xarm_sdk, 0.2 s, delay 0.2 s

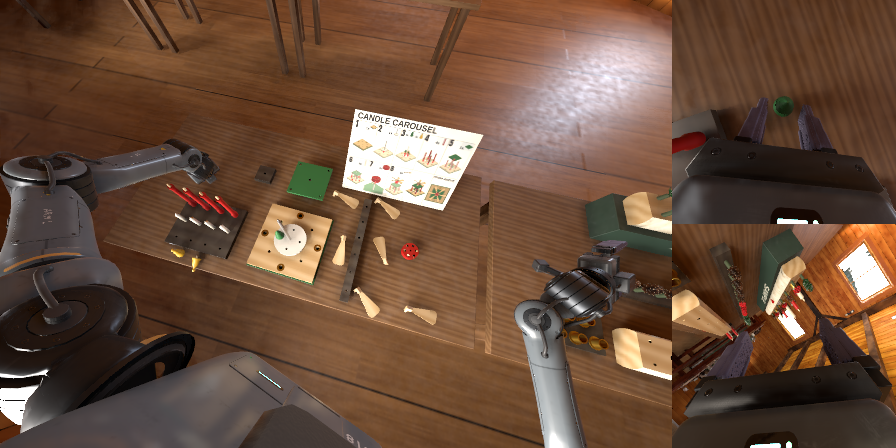R 619 -486 307, 73 -61 -31, 68 56 48, 94. L 395 741 52, 15 55 -82, 97 -26 0, 44. Base. Head 30 69. Camera 208 28 828, 31 18 -93, 50 -87 0
right.set_servo_cartesian([619.3, -486.0, 306.6, 123.0, 55.3, 78.0])
right.set_gripper_position(850)
left.set_servo_cartesian([394.7, 740.9, 52.1, -179.8, -34.9, 74.7])
left.set_gripper_position(402)
base.move(0.0, 0.0, 0.0)
head.move(30.0, 68.8)

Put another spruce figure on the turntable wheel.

right.set_servo_cartesian([619.3, -486.1, 306.8, 123.0, 55.3, 78.0])
left.set_servo_cartesian([396.5, 747.0, 43.5, -179.9, -34.9, 74.8])
base.move(-0.1, -0.2, 0.0)
